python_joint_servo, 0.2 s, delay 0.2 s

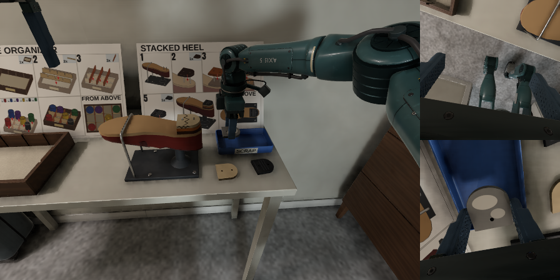R joints 108 19 -123 58 -60 78 -52, 597 -173 60, -1 0 -100, -99 12 1, 51. L joints 144 30 -126 72 -47 101 -148, 481 228 318, 0 0 -100, 0 -100 0, 110. Torso joints 263. Base. Camera 114 -16 404, 78 -15 -61, -19 -98 0
right.servo_j([1.893, 0.324, -2.150, 1.016, -1.046, 1.364, -0.905])
right.gripper.move(0.051)
left.servo_j([2.507, 0.515, -2.200, 1.251, -0.813, 1.765, -2.590])
left.gripper.move(0.110)
torso.move(0.263)
base.move(0.000, 0.000, 0.000)

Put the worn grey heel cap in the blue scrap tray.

right.servo_j([1.832, 0.322, -2.160, 1.023, -1.075, 1.300, -0.894])
right.gripper.move(0.039)
